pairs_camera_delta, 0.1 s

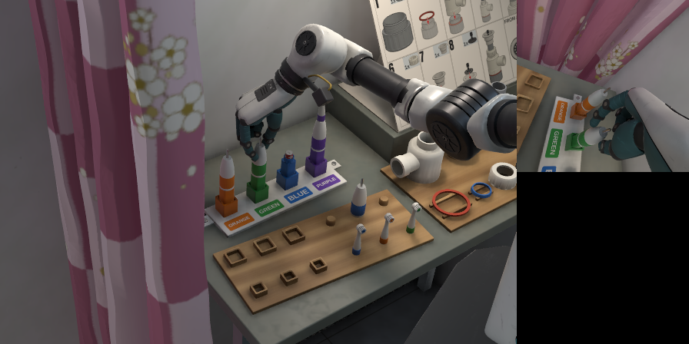R 0 -42 1567, -2 75 66, -98 13 -18, 2, tips 2 34 124, 30 57 125, 7 45 69, -10 41 63, -21 40 56. Base. Camera 1930, 4 -75 -66

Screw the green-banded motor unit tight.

position x=+0 y=+0 z=+0 grip=-2 thumb thumb_x=+10 thumb_y=+11 thumb_z=-2 index index_x=-7 index_y=-12 index_z=-4 middle middle_x=+0 middle_y=+0 middle_z=-1 ring ring_x=+0 ring_y=+0 ring_z=+0 little little_x=+0 little_y=+0 little_z=+0 | base forward=+0 left=+0 turn_left=+0.0
